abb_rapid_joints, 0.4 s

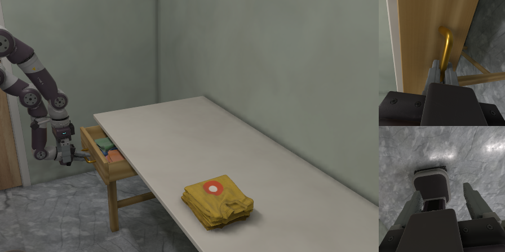R joints -4 27 -3 128 0 28 2, 387 -168 907, 0 0 -100, 2 -100 0, 80. L joints -5 67 51 68 5 -76 -89, 545 166 687, 94 1 -35, -35 0 -94, 12. Torso joints 657. Base. Camera 168 -1547 1648, 44 80 -42, 88 -47 3
T_ROB_R: MoveAbsJ [-3.5,26.9,-3.2,128.1,0.5,28.0,1.8], vmax, fine, tool0;
T_ROB_R: g_MoveTo 79.6;
T_ROB_L: MoveAbsJ [-5.0,66.7,51.4,68.0,5.1,-75.8,-89.3], vmax, fine, tool0;
T_ROB_L: g_MoveTo 11.8;
Set_torso [656.6];
Set_base [0.0,0.0,0.0];

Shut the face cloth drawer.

T_ROB_R: MoveAbsJ [-3.5,26.9,-3.2,128.0,0.5,28.1,1.8], vmax, fine, tool0;
T_ROB_L: MoveAbsJ [-4.6,68.5,48.2,64.8,5.0,-71.2,-89.9], vmax, fine, tool0;
T_ROB_L: g_MoveTo 0.0;
Set_base [-0.3,0.0,0.0];
